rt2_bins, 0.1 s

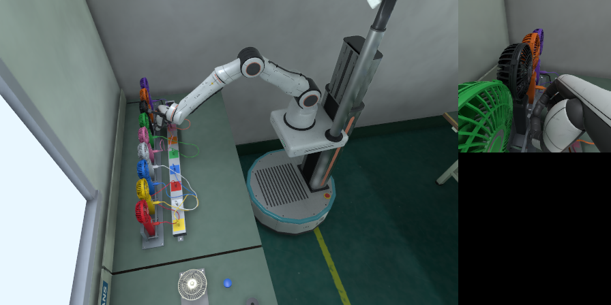R 824 -202 60, 53 -11 -84, -17 -99 2, 0, tips 22 55 155, 26 80 155, 10 64 89, -14 61 79, -32 60 72. Base. Camera 689 956 1137, -15 -62 -77, -97 25 -1

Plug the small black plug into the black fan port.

0 127 128 128 128 128 128 255 127 127 129 128 129 129 128 128 128 128 128 128 128 128 128 128 128 128
